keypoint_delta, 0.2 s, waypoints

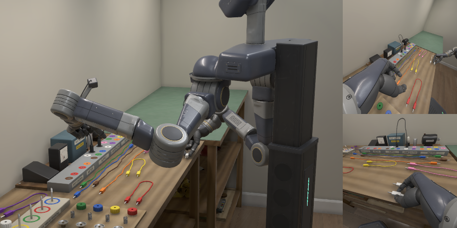R 66 662 2031, -18 76 -63, -96 0 28, 0, tips 17 38 124, 17 58 125, 7 45 63, -10 42 56, -22 41 51. L -227 440 1554, 57 70 42, 59 0 -81, 13, tips 15 -27 125, 15 -67 125, 6 -43 74, -10 -40 66, -21 -39 59. Base. Camera 681, 0 24 97, 100 0 0

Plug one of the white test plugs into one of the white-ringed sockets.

R494467495511508510511508508t500512496i501488496m500500500r500501499l500501499 L500500500498500504503500496t501500500i500500500m500500499r500500499l500500500 B500500500
